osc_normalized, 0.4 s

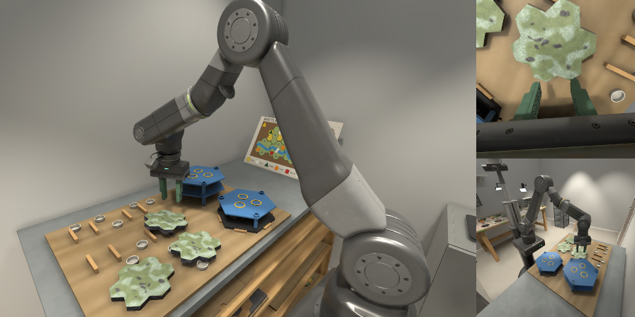R 614 115 97, 0 -1 -100, 80 60 0, 40. Base. Camera -3 402 458, 70 -64 -32, -66 -75 5

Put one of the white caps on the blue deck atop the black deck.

[0.227, 0.525, -0.073, 0.002, 0.006, -0.001, 0.27, 0.000, 0.000, 0.000]
